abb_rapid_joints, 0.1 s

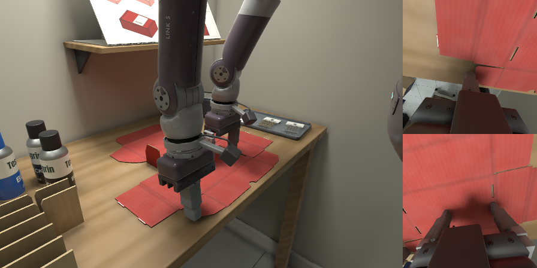R joints -19 64 19 73 0 25 19, 485 -41 15, 0 0 -100, 0 -100 0, 94. L joints -2 54 23 97 0 14 1, 382 181 19, -14 0 -99, -1 -100 0, 0. Torso joints 751. Base. Camera 130 446 347, 60 -68 -41, -75 -67 2
T_ROB_R: MoveAbsJ [-19.1,63.6,19.1,72.6,0.2,24.7,18.9], vmax, fine, tool0;
T_ROB_R: g_MoveTo 93.9;
T_ROB_L: MoveAbsJ [-1.6,54.2,23.4,96.6,0.0,13.8,0.9], vmax, fine, tool0;
T_ROB_L: g_MoveTo 0.0;
Set_torso [750.6];
Set_base [0.0,0.0,0.0];

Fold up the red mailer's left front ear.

T_ROB_R: MoveAbsJ [-19.1,64.6,19.1,71.9,0.1,24.8,19.1], vmax, fine, tool0;
T_ROB_R: g_MoveTo 94.0;
T_ROB_L: MoveAbsJ [-2.4,51.3,23.1,98.4,2.0,15.0,-0.4], vmax, fine, tool0;
Set_base [0.0,-0.1,0.0];
